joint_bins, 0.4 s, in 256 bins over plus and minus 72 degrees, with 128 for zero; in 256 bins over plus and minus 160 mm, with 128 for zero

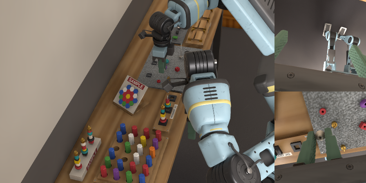R joints 130 27 -99 83 -81 86 -125, 578 -138 913, 0 0 -100, 1 -100 0, 17. L joints 149 65 -81 124 -59 111 -114, 355 293 1093, 0 0 -100, 0 -100 0, 110. Torso joints 361. Base. Camera 187 1230 2040, 26 -71 -66, -95 -30 -5

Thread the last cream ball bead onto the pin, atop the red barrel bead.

133 113 132 130 133 132 145 28 128 128 128 128 128 128 128 255 127 128 128 128
